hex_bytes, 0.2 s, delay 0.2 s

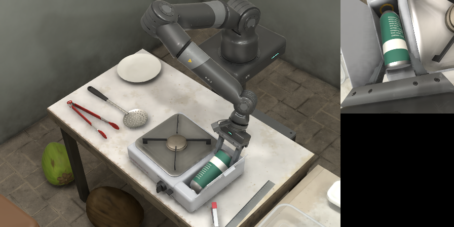R 126 1415 1203, -30 91 -27, -66 1 75, 64. Camera 1515, -3 70 71, 100 5 0

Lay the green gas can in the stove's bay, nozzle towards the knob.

800800800800800800464
